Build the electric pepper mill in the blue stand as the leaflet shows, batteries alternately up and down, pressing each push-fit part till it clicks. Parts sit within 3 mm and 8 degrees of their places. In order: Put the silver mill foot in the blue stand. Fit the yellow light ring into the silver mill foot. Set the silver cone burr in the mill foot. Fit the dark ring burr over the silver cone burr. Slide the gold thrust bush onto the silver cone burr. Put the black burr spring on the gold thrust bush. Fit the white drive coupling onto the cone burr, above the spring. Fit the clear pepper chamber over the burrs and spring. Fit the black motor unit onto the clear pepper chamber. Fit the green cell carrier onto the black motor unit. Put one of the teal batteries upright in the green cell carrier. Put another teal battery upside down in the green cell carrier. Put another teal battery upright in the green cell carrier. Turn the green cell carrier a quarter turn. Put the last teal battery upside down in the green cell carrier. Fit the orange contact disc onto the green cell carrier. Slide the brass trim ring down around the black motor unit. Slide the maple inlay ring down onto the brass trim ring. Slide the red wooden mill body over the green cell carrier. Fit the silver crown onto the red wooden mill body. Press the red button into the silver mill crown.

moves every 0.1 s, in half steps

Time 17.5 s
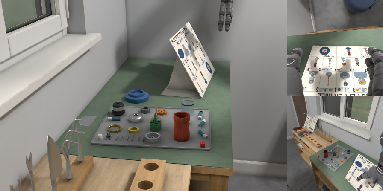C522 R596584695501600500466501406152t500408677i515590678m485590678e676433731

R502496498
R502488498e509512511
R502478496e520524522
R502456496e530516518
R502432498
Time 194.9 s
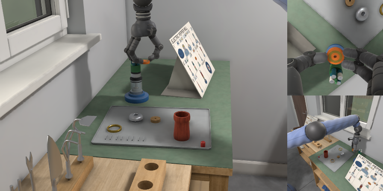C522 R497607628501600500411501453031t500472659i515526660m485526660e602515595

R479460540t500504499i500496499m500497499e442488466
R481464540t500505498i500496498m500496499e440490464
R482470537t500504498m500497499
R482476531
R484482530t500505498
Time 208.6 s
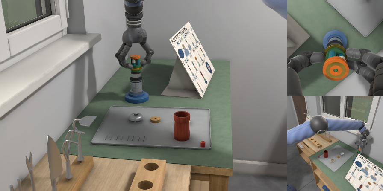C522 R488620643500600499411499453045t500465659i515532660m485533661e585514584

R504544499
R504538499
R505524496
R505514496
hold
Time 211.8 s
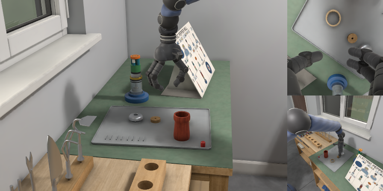C522 R522626594499600501411499454056t500460664i515539666m485539666e624495591

R555550423499500498500e516516515
R552552426
R548556430
R538554449
R522542473
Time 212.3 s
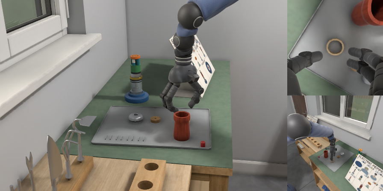C522 R533640577500600501411500454056t500460664i515539666m485539666e628499595

R508522488
R503508495
R503498497
hold
hold
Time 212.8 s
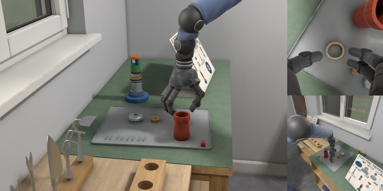C522 R534644576500600500411500454056t500460664i515539666m485539666e627501596

hold
hold
R501498502
hold
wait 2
R502506499
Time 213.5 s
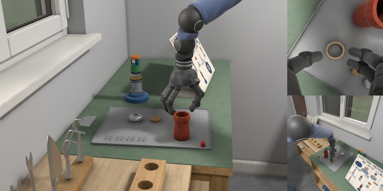C522 R534644576500600500411500454056t500460664i515539666m485539666e627501596

R502516499
R500530500
R501536502
R501530502
R502520499
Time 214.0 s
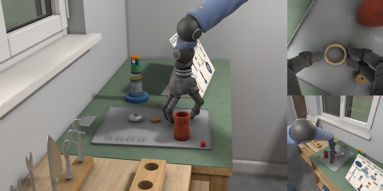C522 R534652576500600500411500454056t500460664i515539666m485539666e624506598

hold
hold
hold
R503498500t500508494i500492494m500491494
Rt500512494i500488494m500488494
